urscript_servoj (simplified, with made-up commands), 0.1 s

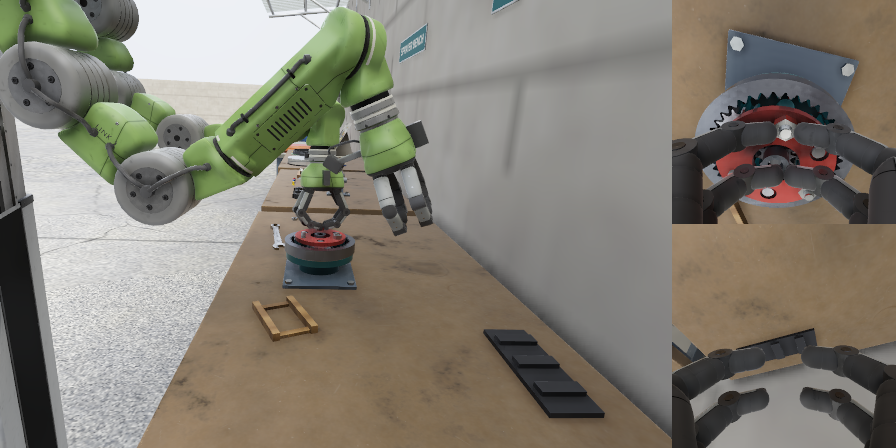R joints 18 5 29 100 126 140 48, 547 -352 198, 40 -14 -91, 48 87 8, 25, tips 18 -21 131, 18 21 130, -18 20 131, -18 -20 131. L joints -20 5 45 59 135 135 -32, 517 9 89, -1 -11 -99, 100 -7 0, 11, tips 19 14 130, 18 -13 131, -18 -8 129, -18 8 129. Torso joints 790. Base. Camera 257 -848 346, 31 91 -26, 95 -31 5
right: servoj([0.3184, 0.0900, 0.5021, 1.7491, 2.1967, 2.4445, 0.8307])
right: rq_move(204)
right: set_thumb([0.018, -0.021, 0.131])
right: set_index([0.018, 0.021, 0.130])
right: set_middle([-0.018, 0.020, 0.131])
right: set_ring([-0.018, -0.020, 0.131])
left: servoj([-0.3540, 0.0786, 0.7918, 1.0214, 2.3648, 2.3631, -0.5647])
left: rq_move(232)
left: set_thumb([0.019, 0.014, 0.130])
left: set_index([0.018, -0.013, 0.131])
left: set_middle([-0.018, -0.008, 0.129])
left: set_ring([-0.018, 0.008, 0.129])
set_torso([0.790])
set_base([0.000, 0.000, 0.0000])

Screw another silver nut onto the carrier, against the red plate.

right: servoj([0.3188, 0.0896, 0.5027, 1.7493, 2.1964, 2.4454, 0.8298])
right: set_ring([-0.018, -0.020, 0.130])
left: servoj([-0.3549, 0.0553, 0.8864, 0.9128, 2.3460, 2.3928, -1.0824])
left: rq_move(255)
left: set_thumb([0.019, 0.011, 0.129])
left: set_index([0.018, -0.009, 0.129])
left: set_middle([-0.018, -0.007, 0.129])
set_base([0.000, 0.000, -0.0002])
